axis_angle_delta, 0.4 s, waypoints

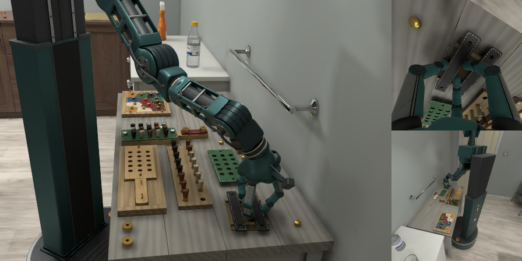R 624 -118 21, 0 -1 -100, -86 -52 0, 34, tips 0 -28 153, 20 12 152, -21 12 152. Base. Camera 821 -853 576, -40 81 -43, 89 46 5

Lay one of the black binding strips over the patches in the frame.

position: -0.2 0.4 2.8; rotation: 0.93 0.34 -0.11 0.7; gripper: 1.9; thumb: 0.0 0.9 -0.3; index: -0.6 -0.4 -0.3; middle: 0.5 -0.4 -0.2
base: 0.1 0.0 -0.1
